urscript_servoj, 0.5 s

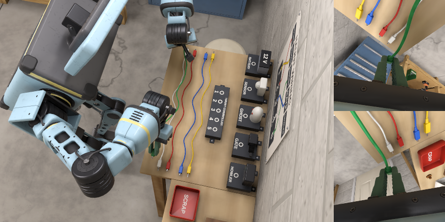R joints 155 37 -115 122 103 -98 0, 425 -237 105, 3 -42 -91, 97 -20 13, 12. L joints 153 34 -114 120 103 -100 12, 427 230 105, 2 47 -88, -91 -36 -21, 12. Torso joints 342. Base. Camera 599 -683 1412, -11 42 -90, 97 23 -2
servoj([2.7031, 0.6473, -2.0095, 2.1227, 1.8009, -1.7086, -0.0084]) # right
rq_move(228) # right
servoj([2.6773, 0.5927, -1.9955, 2.0894, 1.8059, -1.7530, 0.2097]) # left
rq_move(228) # left
set_torso([0.342])
set_base([0.000, 0.000, 0.0000])

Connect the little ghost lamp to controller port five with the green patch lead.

servoj([2.6538, 0.6439, -1.9185, 1.9512, 1.8011, -1.5444, 0.0168]) # right
rq_move(254) # right
servoj([2.6296, 0.4854, -1.9298, 1.8032, 1.7629, -1.5844, 0.3029]) # left
rq_move(254) # left
set_base([0.000, 0.000, 0.0001])
